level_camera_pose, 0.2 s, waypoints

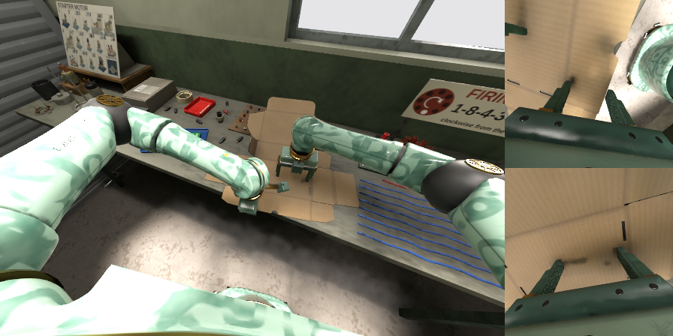R 146 494 359, 1 100 4, 97 0 -23, 96. L 2 500 260, 6 97 23, -20 24 -95, 63. Base. Camera 510, 0 78 62, 100 0 0
R537624340501600504597500477096 L501625315506597523480524405063 B500500500

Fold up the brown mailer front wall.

R536626339502600504597499477096 L502625316506597523479524405060
